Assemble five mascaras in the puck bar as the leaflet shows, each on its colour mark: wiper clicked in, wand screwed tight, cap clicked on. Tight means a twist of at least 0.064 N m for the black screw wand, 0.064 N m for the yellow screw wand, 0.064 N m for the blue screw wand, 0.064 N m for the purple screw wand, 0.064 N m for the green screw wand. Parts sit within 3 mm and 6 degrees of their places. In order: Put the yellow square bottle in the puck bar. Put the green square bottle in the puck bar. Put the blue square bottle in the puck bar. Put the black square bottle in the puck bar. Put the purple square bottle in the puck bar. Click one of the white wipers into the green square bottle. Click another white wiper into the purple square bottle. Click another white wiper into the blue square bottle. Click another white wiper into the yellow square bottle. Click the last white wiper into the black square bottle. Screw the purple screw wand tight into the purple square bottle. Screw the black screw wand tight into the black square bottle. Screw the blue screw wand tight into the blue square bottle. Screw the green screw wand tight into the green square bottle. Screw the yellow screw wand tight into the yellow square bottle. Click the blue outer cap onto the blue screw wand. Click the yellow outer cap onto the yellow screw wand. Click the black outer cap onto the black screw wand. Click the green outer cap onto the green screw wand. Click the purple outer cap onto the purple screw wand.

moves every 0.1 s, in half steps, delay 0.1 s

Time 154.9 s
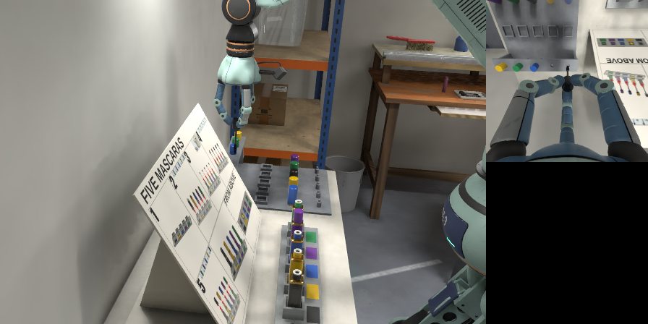C523 R497585500499600500441500419013t500487646i513507646m487508646e577489487

R533484376
R535490375
R534494373
R535496372
R535500372
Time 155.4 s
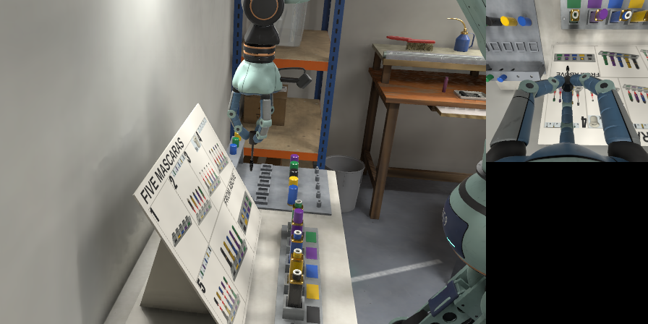C523 R506582466500600501441500419013t500487646i513507646m487508646e585482474

R534502373
R535506375
R535506375
R535510372
R535512375
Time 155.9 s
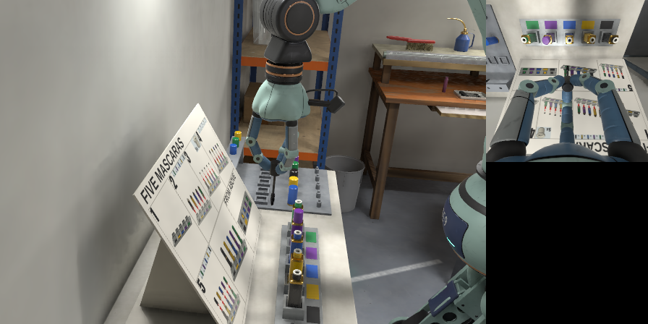C523 R516584428500600501441501419013t500487646i513507646m487508646e587481462

R531514383
R530518391
R522520420
R512516450
R504508479i484493491
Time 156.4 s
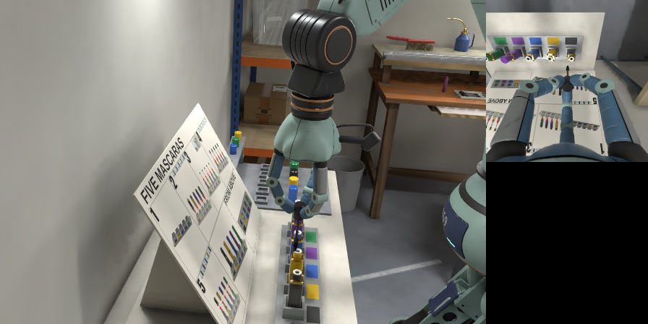C523 R522588407500600501441501419013t500487646i513507646m487508646e586485451

hold
R500500500
hold
R500502500
R504510502
R507518502
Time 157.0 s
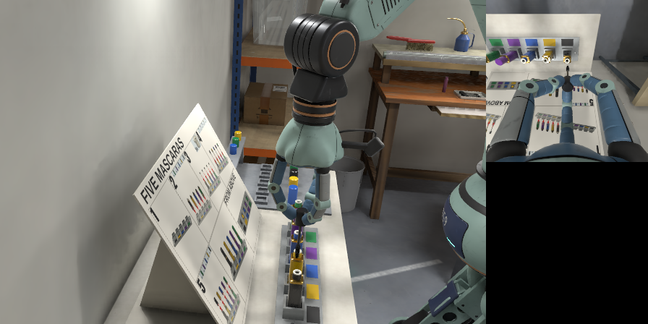C523 R522588406500600500441500419013t500487646i513507646m487508646e586486451

R506524501
R503526500
R500522500
R497518500
R500516500
